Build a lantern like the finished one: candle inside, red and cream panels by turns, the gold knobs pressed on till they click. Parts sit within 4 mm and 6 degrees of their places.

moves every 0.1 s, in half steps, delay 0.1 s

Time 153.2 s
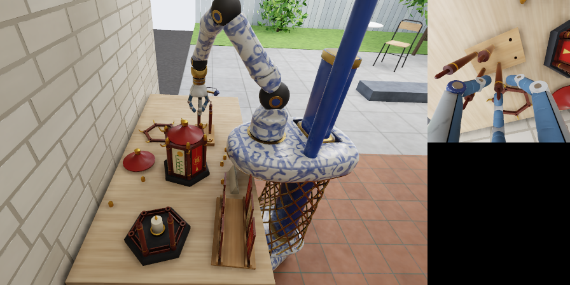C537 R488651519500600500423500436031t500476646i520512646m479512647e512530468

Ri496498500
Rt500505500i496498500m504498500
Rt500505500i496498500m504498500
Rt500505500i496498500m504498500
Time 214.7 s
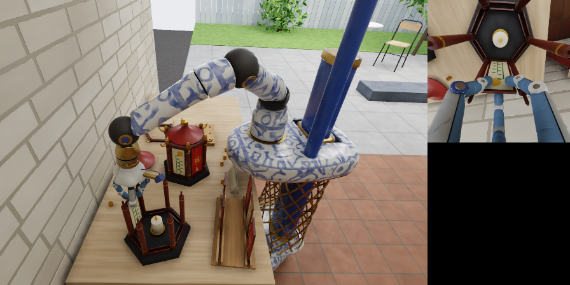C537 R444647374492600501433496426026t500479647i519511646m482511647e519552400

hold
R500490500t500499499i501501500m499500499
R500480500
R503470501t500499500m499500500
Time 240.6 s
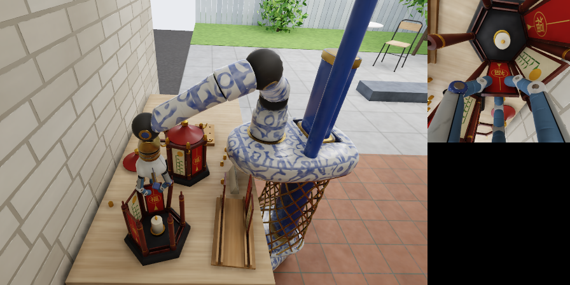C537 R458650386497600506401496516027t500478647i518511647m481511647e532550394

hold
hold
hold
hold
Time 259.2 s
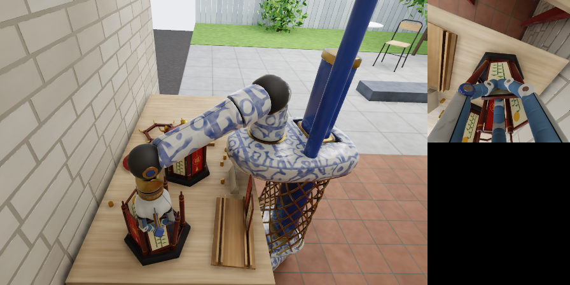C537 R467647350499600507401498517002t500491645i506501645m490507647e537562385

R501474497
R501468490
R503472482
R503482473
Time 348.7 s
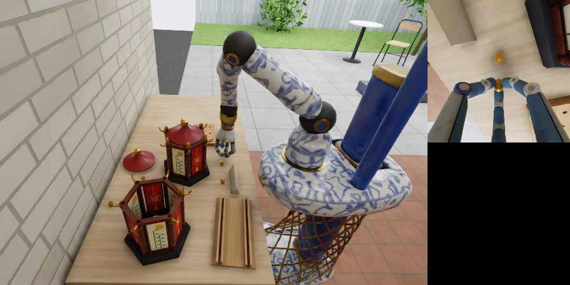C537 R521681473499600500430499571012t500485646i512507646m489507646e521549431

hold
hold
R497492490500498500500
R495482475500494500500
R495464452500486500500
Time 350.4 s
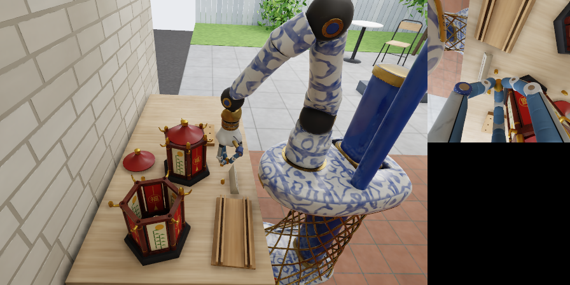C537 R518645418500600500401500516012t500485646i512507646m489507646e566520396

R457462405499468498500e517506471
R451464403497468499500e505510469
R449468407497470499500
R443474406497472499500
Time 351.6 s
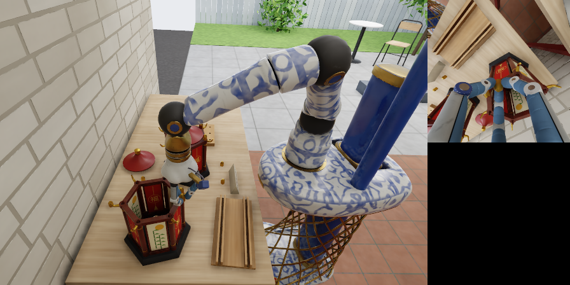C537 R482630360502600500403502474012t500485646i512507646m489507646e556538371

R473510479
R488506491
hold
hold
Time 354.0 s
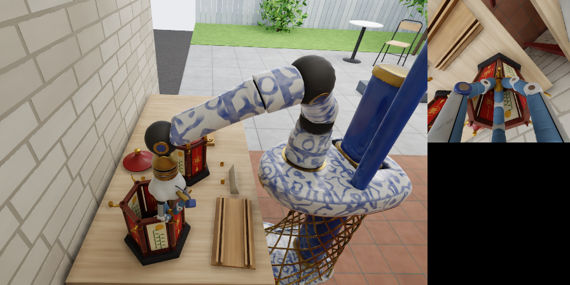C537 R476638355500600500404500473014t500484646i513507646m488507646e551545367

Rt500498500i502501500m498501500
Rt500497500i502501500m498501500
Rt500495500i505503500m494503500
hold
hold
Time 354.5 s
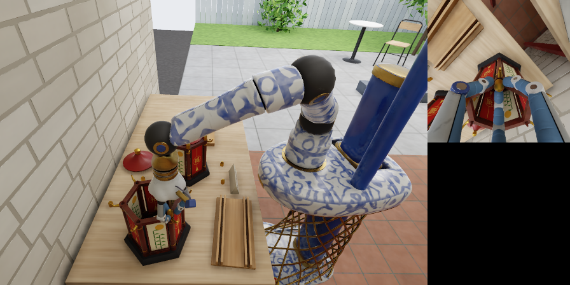C537 R476638355501600500404500473021t500481647i516509646m485509646e551545367

hold
hold
hold
R500492500t500497500i503502500m497502500
R501482502
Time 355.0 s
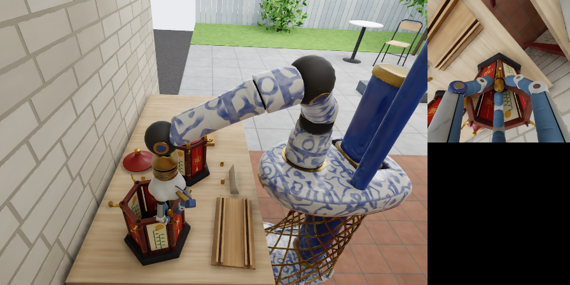C537 R476638355501600500404500473028t500478647i519511646m481511647e551545367

R504472502
R509468504
R526472512500502500500
R543478525
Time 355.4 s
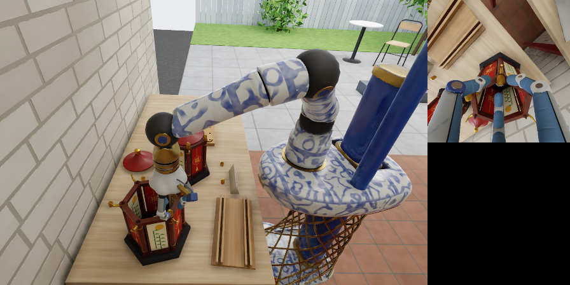C537 R479632356500600500403500474034t500475647i522512646m478513647e554541369

R562484542500502500500e550454521
R572490557500502500500e555450530
R574500570500504500500
R573508580502504499500
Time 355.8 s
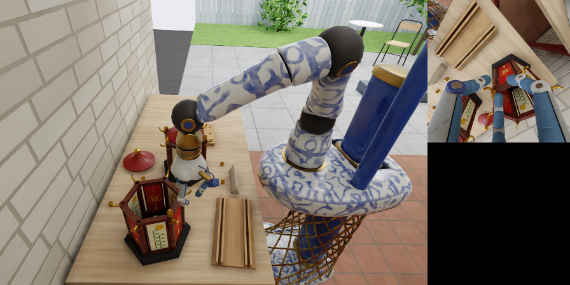C537 R493630367499600499403499476034t500475647i522513646m478513647e566530376

R570516586502504499500
R565522589501504497500
R560528592501504497500
R554532594502506499500
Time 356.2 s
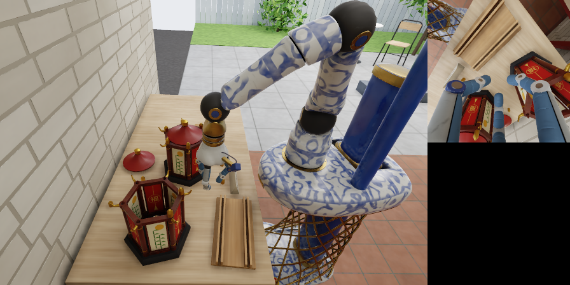C537 R505634383500600499402499478034t500475647i522513646m478513647e571523385

R549534594502506499500e502486534
R545538594502504499500
R538542594502504499500
R534546596502504499500
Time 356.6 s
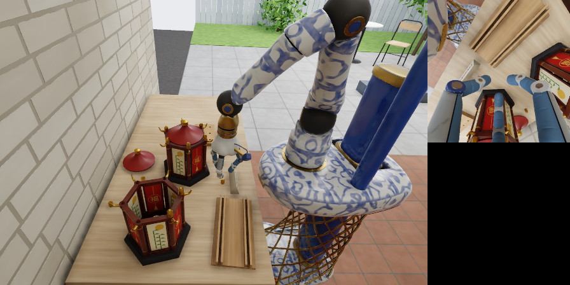C537 R516643406500600499402499482034t500475647i522513646m478513647e570519396

R530546596502506499500
R524548595
R518552596503504498500
R513554595502504499500e417528533
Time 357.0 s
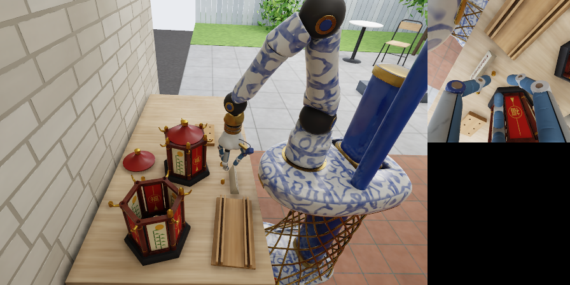C537 R522653426500600499401500485034t500475647i522513646m478513647e557522402

R507556594502506499500
R504558596
R496560594503504501500
R488560589
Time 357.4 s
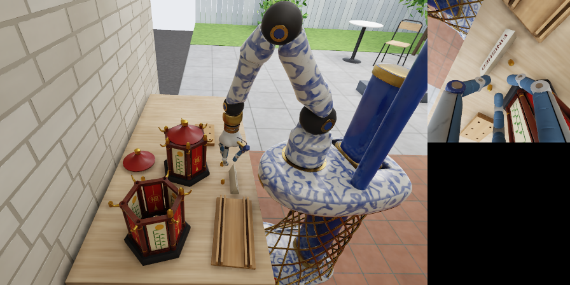C537 R522666446500600500401500489034t500475647i522513646m478513647e539530415

R484554578500504500500
R481546562e453546554
R485532542
R488520523
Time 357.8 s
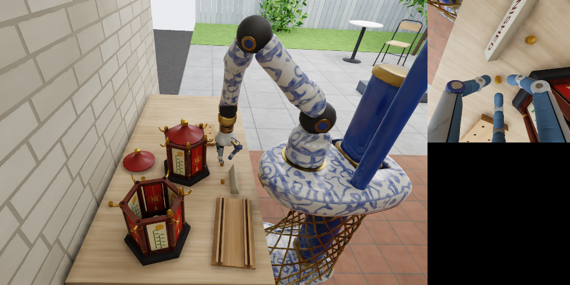C537 R518676460501600499400500490034t500475647i522513646m478513647e528540428

R493508511
hold
hold
hold
hold
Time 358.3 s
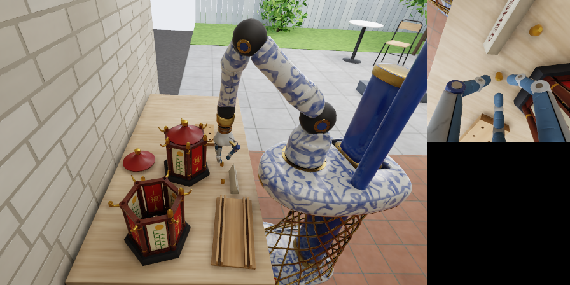C537 R517678461500600500400500490034t500475647i522513646m478513647e528541429

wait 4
R500518500
R501536497
R500540500
R500532500
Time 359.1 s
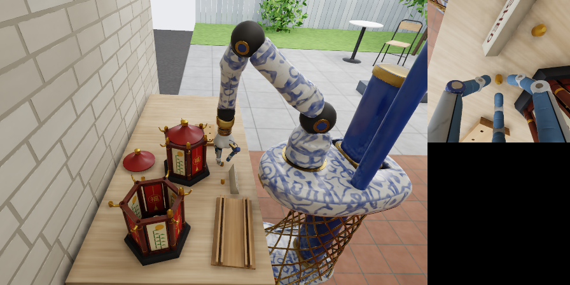C537 R517683461500600500400500490034t500475647i522513646m478513647e525544434

R500518500
hold
hold
hold
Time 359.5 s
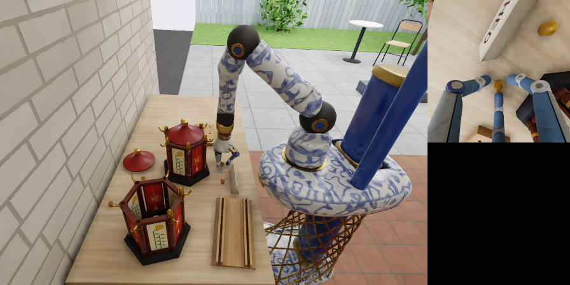C537 R517686461500600500400500490034t500475647i522513646m478513647e524546436

Rt500505500i496498500m504497500
hold
Rt500505500i496498500m504497500
Rt500505500i496498500m505498500
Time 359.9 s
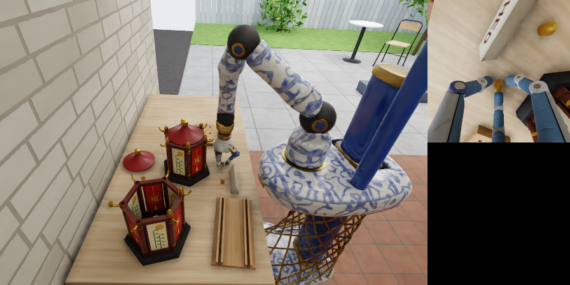C537 R517686461500600500400500491026t500480647i519511646m482510647e525546436

Rt500505500i496498500m505498500
Rt500505500i496498500m505498500
Rt500505500i496498500m505497500
Rt500505500i496497500m505497500
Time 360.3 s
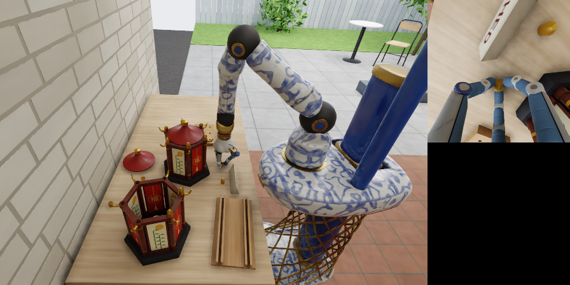C537 R517686461500600500400500491015t500486647i514508647m486509647e525546436

Rt500499500i496497500m500499500
Rt500503499i498499499m503497498
Rt500506497i494497497m508495496
Rt500509496i493496496m510494495
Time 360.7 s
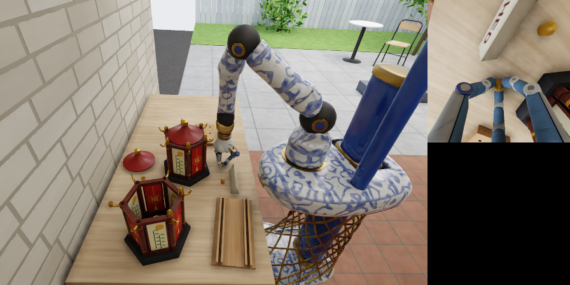C537 R517686461500600500400500491013t500486647i513508647m487508647e525546436

R500496500i493496496
R500486500t500507497
R500478500
R500472500
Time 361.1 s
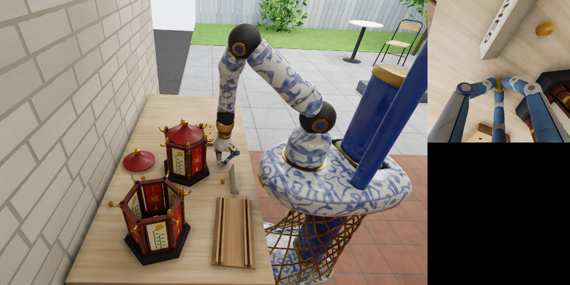C537 R517684461500600500400500491012t500487647i513507646m488508647e525545435

R500476500
hold
R500498500
hold
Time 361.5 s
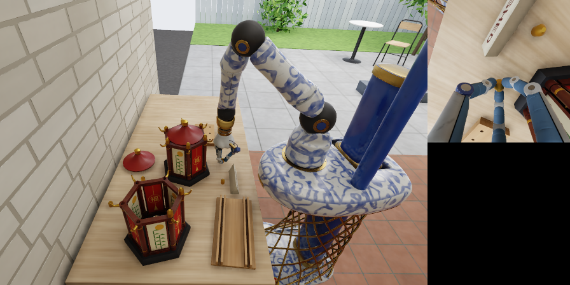C537 R517680461500600500400500490012t500487647i513507646m488508647e527542431

hold
R497488495
R492472491
R492446484
R497424479
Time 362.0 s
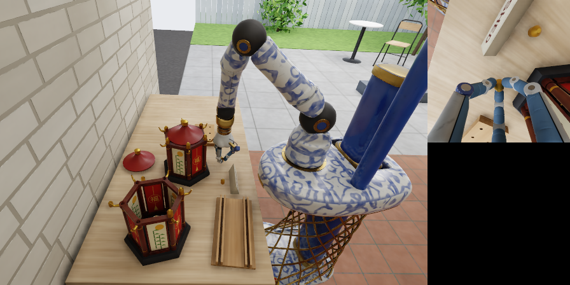C537 R516676460500600500400500490012t500487647i513507646m488508647e530538425

R507410473e561444431
R518406468500502500500t500508496i492495495m510492494e578440435
R521406457500506500500t500509496i490495495m511492494e592442440
R514412445500510500500t500509495m512491493
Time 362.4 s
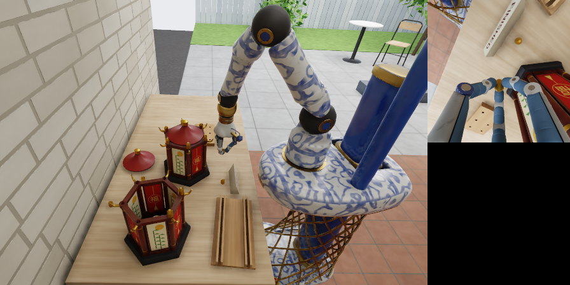C537 R518659454500600500400500491012t500487647i513507646m488508647e541529415

R496426430500514500500i490495495
R474438422499520498500
R453448418499524498500t500509496
R442458418500524500500
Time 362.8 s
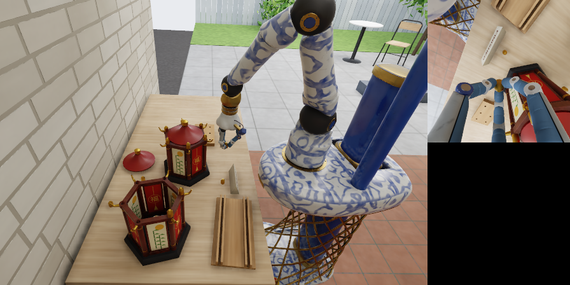C537 R517642439500600500400500503012t500487646i512507646m488508647e562520402

R433466419500526500500
R428470422500528500500e488524437
R422474425500528500500e479532438
R419478427498526501500e473536444
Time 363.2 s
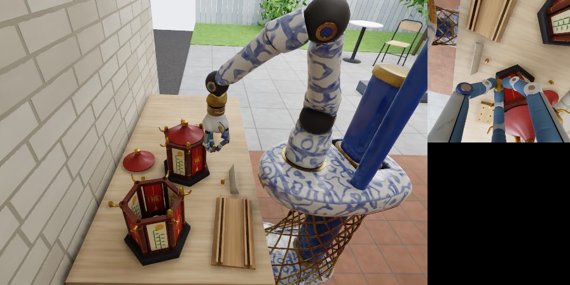C537 R502634422501600501403500523012t500487647i512507646m488508647e560525390

R418482430498526501500
R415486432499528503500
R412490434499528503500
R411492437499528503500
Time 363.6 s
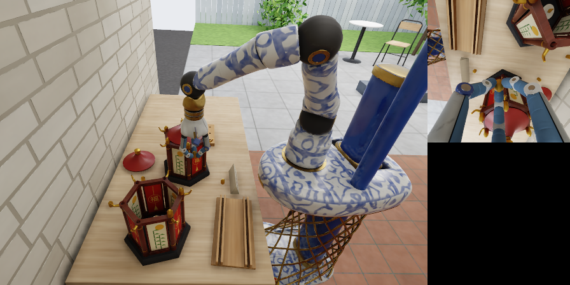C537 R485631407501600501409500542012t500487647i512507646m488508647e552534380

R409494438498526501500
R406496440498526501500e441564475
R403502444499524503500
R405506447499522503500
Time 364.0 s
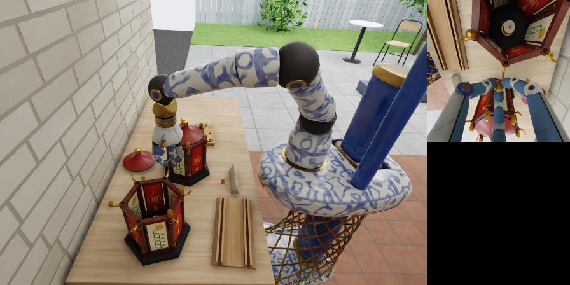C537 R468629395502600501418501557012t500487647i512507646m488508647e543543375

R416510457498520504500
R428512466497516502500
R448510480498510501500
R468508489499506503500
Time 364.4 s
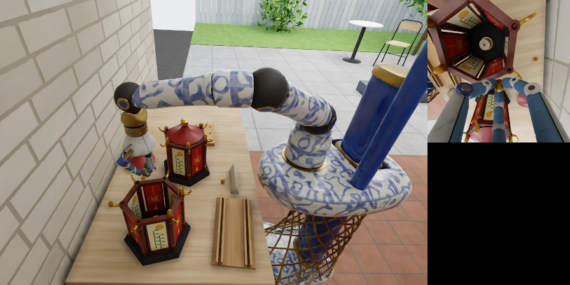C537 R450631385502600501428501569012t500487647i512507646m488508647e529559377

R485504495
R496502500t500507497i494496497m508494495
R498502501498500501500
hold
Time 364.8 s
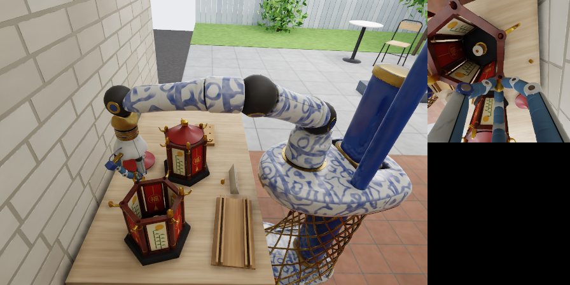C537 R447632384500600501429500570012t500487647i512507646m488508647e528560377

hold
R501498502
hold
hold
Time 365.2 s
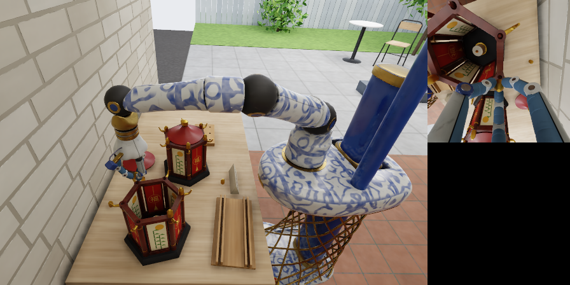C537 R447632384500600500429500570012t500487647i513507646m488508647e528560377

R500500500
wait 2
R501510502499500498500
R499522503
R499522503499500498500
R501518502
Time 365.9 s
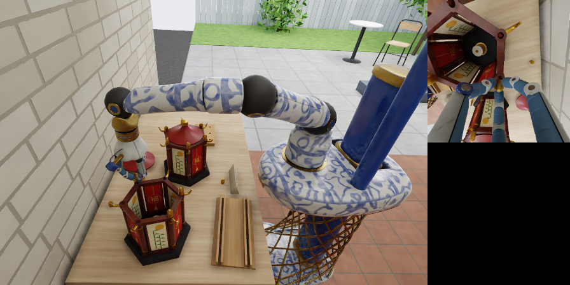C537 R447634384501600500429501570012t500487647i513507646m488508647e527561378

R500514500
R500514500
R500508500
hold
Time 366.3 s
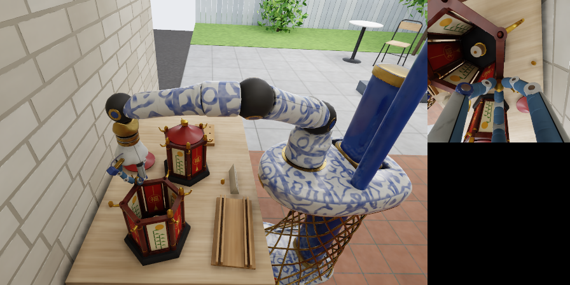C537 R447638385501600499429501570012t500487647i513507646m488508647e526562377

Ri493495496m509493495
Rt500509496i492495495m510492494
Rt500507497i493496497m508494496
Rt500502499i498499499m503498499
Rt500499500i501500500m499500500
Rt500498500i501501500m499501500
Rt500498500i502501500m498501500
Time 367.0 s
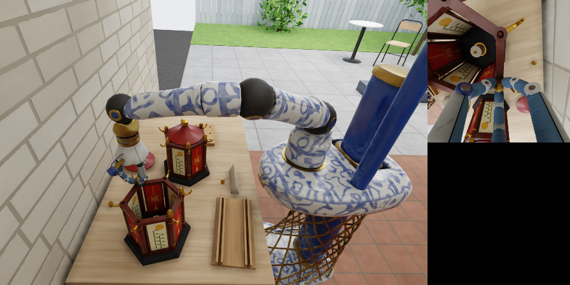C537 R447638385501600499429501570014t500485647i514508646m487508647e526562377

Rt500498500i502501500m498501500
Rt500494500i505503500m495502500
Rt500494500
hold
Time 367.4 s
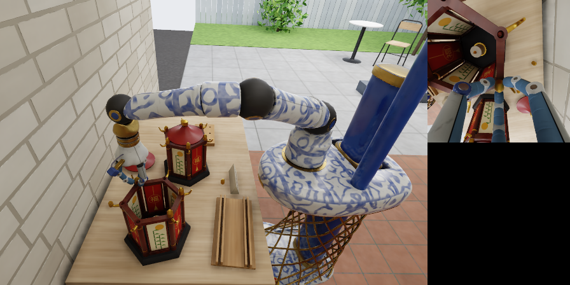C537 R447638385501600499429501570020t500482647i516509646m484509647e526562377

hold
hold
hold
R500492500t500497500i503502501m497502500
R500484500e502500496
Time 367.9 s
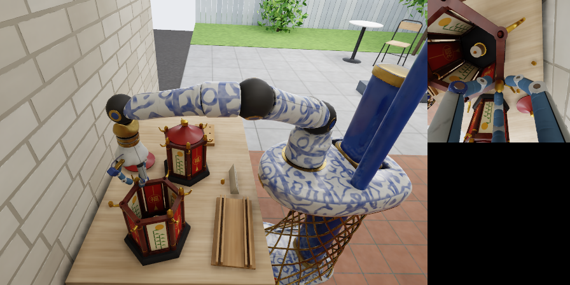C537 R447638385501600499429501570028t500478647i519511646m481511647e526562377

R502474503i502501500
R503472510500502500500
R506476529500506500500
R507488550500512500500
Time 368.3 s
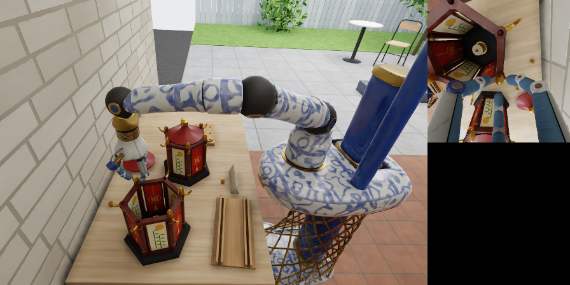C537 R447633386501600499430501571034t500475647i521512647m478513647e527561377

R501504567500516500500
R491520578500520500500
R478542581500526500500
R471560576501528502500
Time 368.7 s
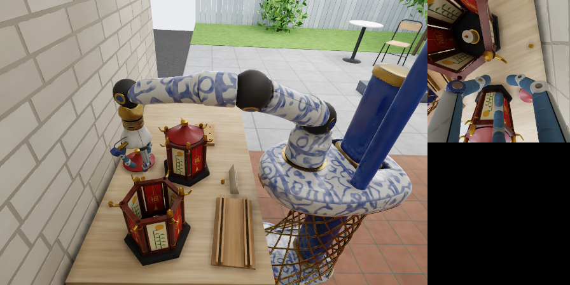C537 R446637403501600499442502581034t500475647i521512646m478513647e523561384

R467574569503530501500e456560531
R468580563503530501500
R469584561501528502500
R472584561499526503500
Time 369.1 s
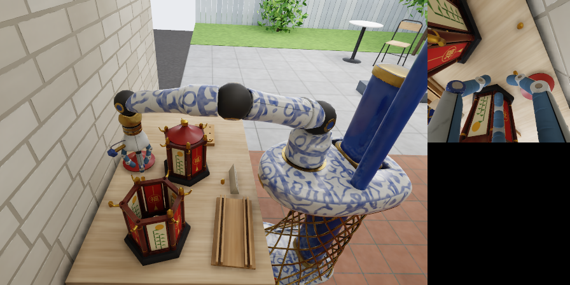C537 R439653417501600500461501592034t500475647i521512646m478513647e514574392

R472586559499522503500
R476584557501518502500
R480574549501510502500
R485562542
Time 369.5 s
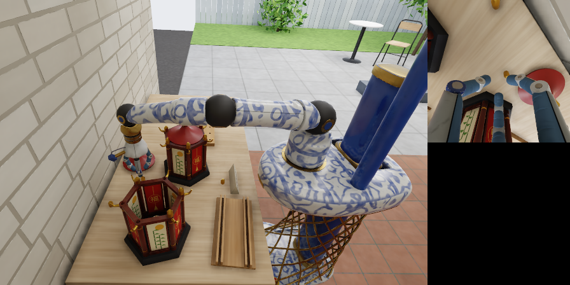C537 R434671429501600500473500596034t500475647i521512646m478513647e508587403

R490544529
R494528517
hold
R499502503
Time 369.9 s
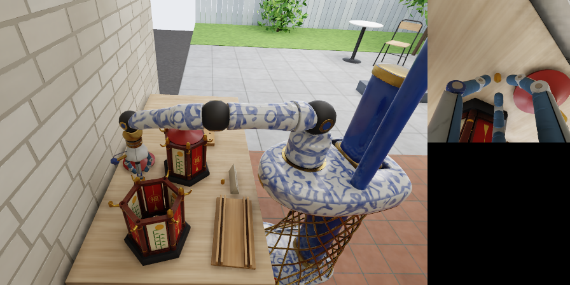C537 R432678433501600500473500596034t500475647i521512646m478513647e506592408

R500500500
hold
hold
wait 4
R504516500
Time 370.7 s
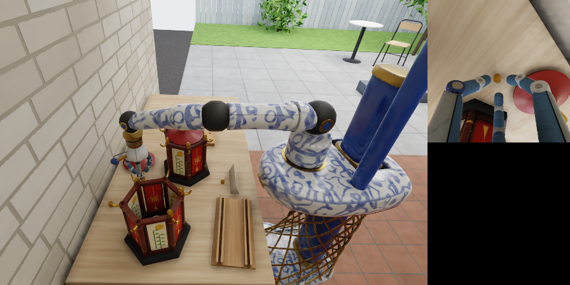C537 R432678433500600500473500596034t500475647i521512646m478513647e506593408

R507532500
R507538500e500524493
R503534501
R500520500
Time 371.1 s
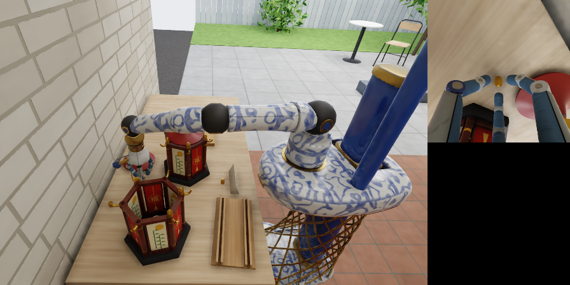C537 R433684433501600500473500596034t500475647i521512646m478513647e506597407

R500506500
hold
hold
Rt500504499i498499500m503498499
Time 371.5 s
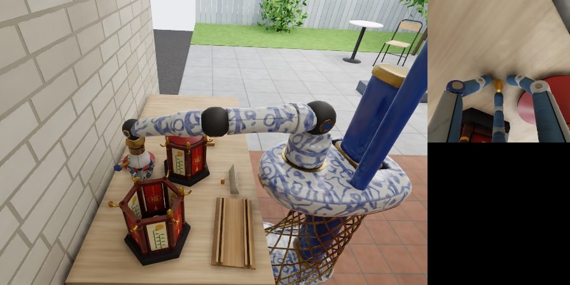C537 R433686433500600500473500596034t500475647i521512646m478513647e506597407

Rt500506499i496498500m505497499
Rt500505500i496498500
R500500500t500504500i496498500m504497500
Rt500504500i496498500m504498500
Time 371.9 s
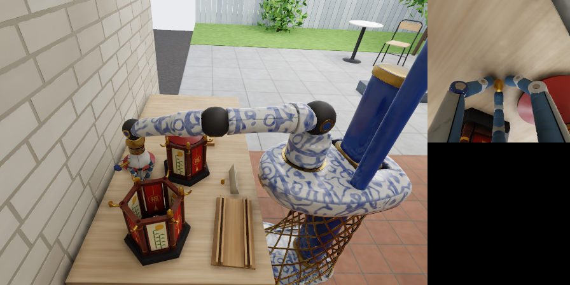C537 R433686433500600500473500596023t500481646i518510647m483510646e506597407

Rt500505500i496498500m504498500
Rt500504500i496498500m504498500
Rt500504500i496497500m504498500
Rt500499500i496497500m500499500
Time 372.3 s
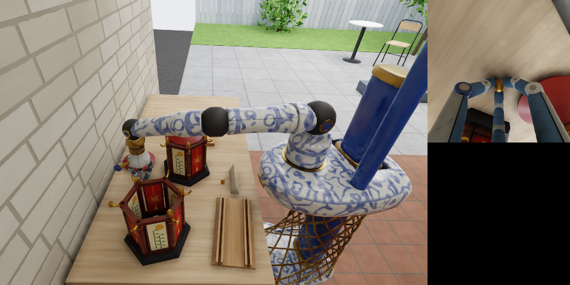C537 R433686433500600500473500596015t500485647i514508647m487508647e506597407

Rt500501499i498499499m502498499
Rt500505497i494497496m507496496
Rt500508497i493497496m509496496
R500498500m508496496
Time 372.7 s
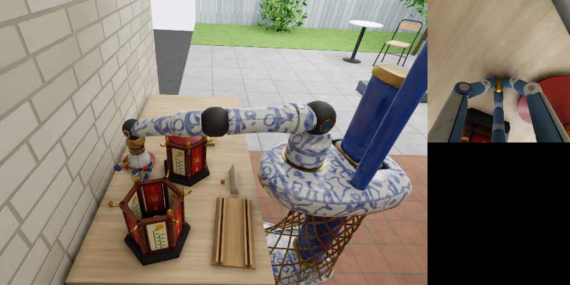C537 R433686433500600500473500596013t500486646i512507646m487507646e506597407

R500490500t500506498i494496497
R500482500t500505498m508495496
R500474500
R500472500
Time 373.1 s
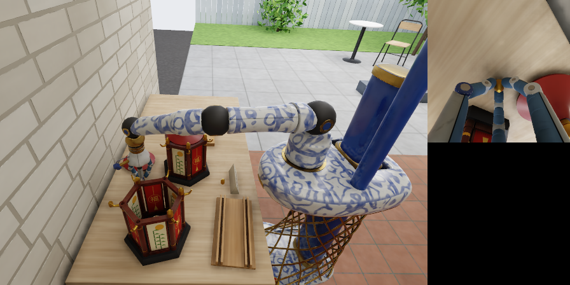C537 R433683433500600500473500596012t500486646i512507646m487508646e506596407

R500482500
hold
hold
R506488494500504500500
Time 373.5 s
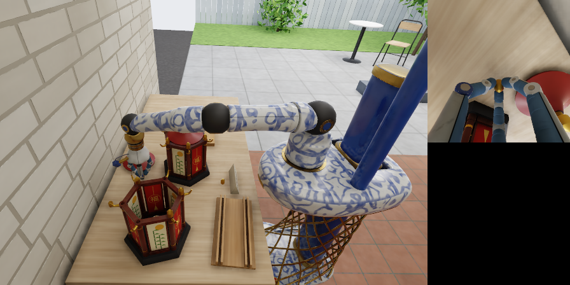C537 R433680433500600500473500596012t500486646i513507646m487508646e506594406

R513472483500508500500
R520450463500514500500
R525432448500518500500
R528418439500524500500t500506497i493497496
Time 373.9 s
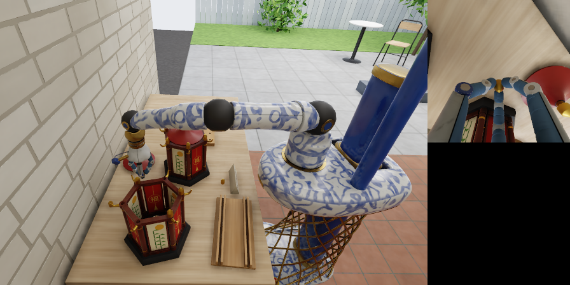C537 R436673427500600500480500598012t500486646i513507646m487508646e508588401

R529412436499528498500t500507497i491496496m509494495e534440440
R532408437499530498500t500507496i490495495m510493494e538444442
R538408440501530497500t500508496m511493494
R547410442501530497500
